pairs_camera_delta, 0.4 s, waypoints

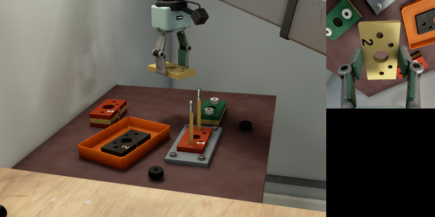R 21 -96 939, 3 93 37, -77 25 -58, 53. Base. Camera 399, -3 -93 -36

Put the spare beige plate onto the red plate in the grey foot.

position x=+34 y=+25 z=-92 rotation rx=+1.5 ry=+43.2 rz=+17.0 grip=-14 | base forward=+0 left=+0 turn_left=+0.0
